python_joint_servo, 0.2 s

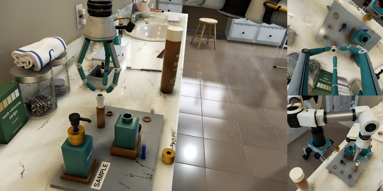R joints 106 44 -94 80 97 -95 -54, 689 -318 167, 0 0 -100, 0 100 0, 36, tips 0 -24 200, 21 12 199, -21 12 199. Torso joints 287. Base. Camera 504 241 497, 9 -85 -52, -99 -15 7
arm.servo_j([1.852, 0.764, -1.646, 1.400, 1.695, -1.651, -0.936])
arm.gripper.move(0.036)
arm.move_thumb(0.000, -0.024, 0.200)
arm.move_index(0.021, 0.012, 0.199)
arm.move_middle(-0.021, 0.012, 0.199)
torso.move(0.287)
base.move(0.000, 0.000, 0.000)

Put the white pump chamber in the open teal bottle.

arm.servo_j([1.820, 0.755, -1.651, 1.380, 1.676, -1.621, -0.949])
arm.gripper.move(0.035)
arm.move_thumb(0.000, -0.022, 0.200)
arm.move_index(0.020, 0.011, 0.199)
arm.move_middle(-0.020, 0.011, 0.199)
